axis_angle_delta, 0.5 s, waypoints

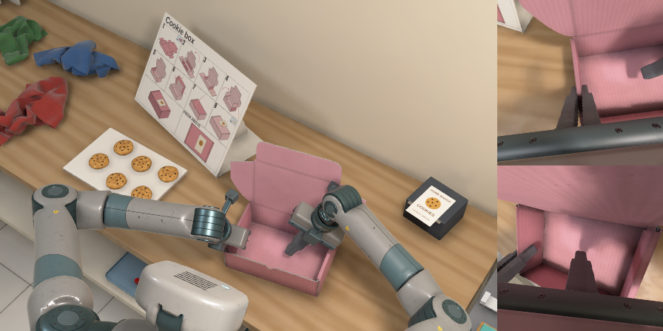R 645 5 46, 1 45 -90, -3 -89 -45, 0. L 628 149 48, 51 -3 -86, -5 -100 0, 9. Base. Camera -402 -285 1581, 62 24 -75, 33 -94 -2

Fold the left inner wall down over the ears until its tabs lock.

right position: 3.3 11.6 6.1; rotation: -0.86 -0.48 -0.15 9.9; gripper: 0.0
left position: 0.0 0.1 -0.5; rotation: 0.78 0.60 0.19 0.6; gripper: 0.6
base: 0.0 0.0 0.0
